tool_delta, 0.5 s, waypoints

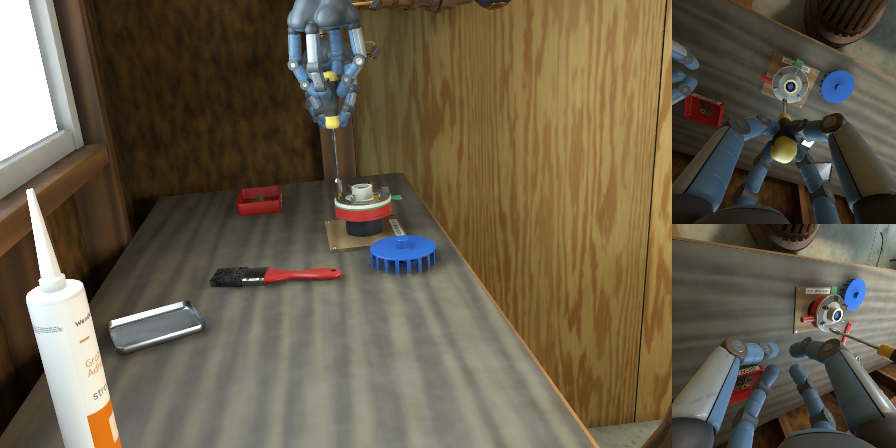R -25 238 1418, 3 90 -43, -65 -31 -69, 30, tips 0 -25 179, 24 0 179, 0 25 179, -25 0 179. L -25 147 1204, 0 100 0, 94 0 -33, 26, tips 0 23 178, 22 0 177, 0 -23 178, -21 0 177. Base. Camera 1383, -3 32 95, 100 9 0

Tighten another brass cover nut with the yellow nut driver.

R500500500500500500499t500501500i500500500m500500500r500500500 L500500503500500520486t500480488i472498483m501528482r526502483 B500500500
